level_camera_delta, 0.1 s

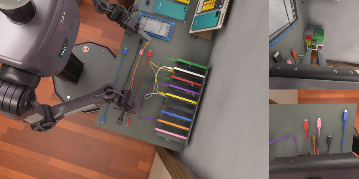R -50 1305 31, -4 98 -21, -98 0 22, 21. L 61 1248 377, 79 9 -61, 8 -100 -5, 16. Base. Camera 1334, 0 99 10, 100 0 0

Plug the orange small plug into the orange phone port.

R501509503500500500500 L500500500500500500484 B500500500
